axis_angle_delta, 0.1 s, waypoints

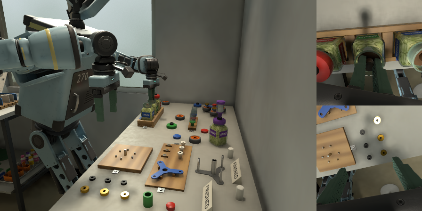R 388 -392 266, -1 1 -100, 0 -100 -1, 80. L 341 301 130, 0 0 -100, -29 -96 0, 13. Base. Camera 706 -1026 494, -23 93 -28, 97 24 0

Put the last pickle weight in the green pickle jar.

right position: 0.0 0.0 0.0; rotation: -0.77 -0.63 0.03 0.7
left position: 0.0 0.0 -0.6; rotation: -0.15 0.14 -0.98 0.4; gripper: 0.7
base: 0.0 0.0 0.0
